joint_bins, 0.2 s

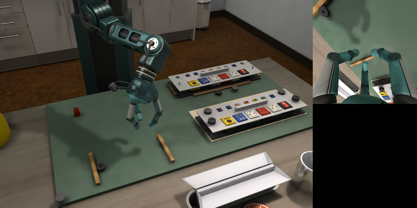R joints -60 7 82 -45 -88 -89, 328 250 857, 8 -2 -100, -87 49 -8, 35, tips 0 -26 152, 22 13 152, -22 13 153. Torso joints 821. Base. Camera 1004 403 1457, -79 -12 -61, -15 99 -1

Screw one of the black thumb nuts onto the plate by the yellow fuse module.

148 122 139 134 151 93 60 128 128 128 128 128 128 128 128 128 128 128 128 128
